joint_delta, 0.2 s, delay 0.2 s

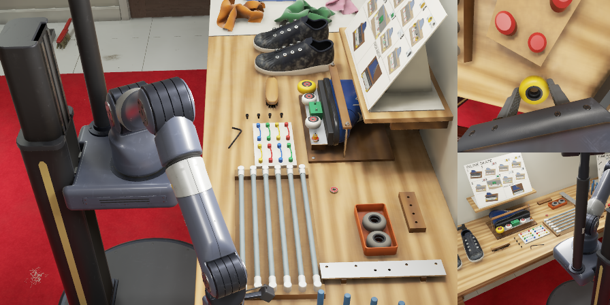R joints 66 62 63 0 55 -100, 286 -516 17, 0 1 -100, 56 -83 -1, 56. Torso joints 464. Base. Camera 326 -1271 1144, -2 78 -63, 100 0 -4

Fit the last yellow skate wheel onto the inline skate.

R498472503500525502489 B500500500
